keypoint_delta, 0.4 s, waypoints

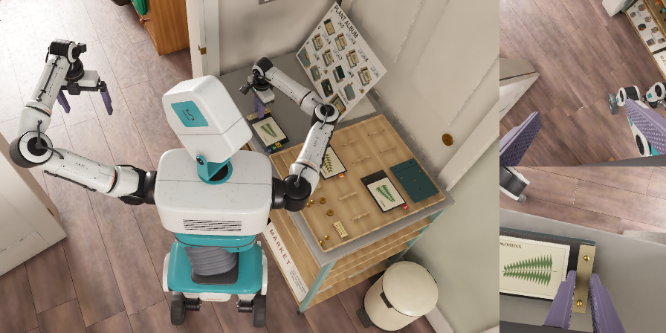R 99 1429 1135, 0 100 0, -49 0 87, 21. L -481 1163 917, 0 100 0, 100 0 -2, 128. Base. Camera 1476, 4 85 52, 100 -4 0

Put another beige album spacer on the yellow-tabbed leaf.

R500506500496499508505499492 L500500500
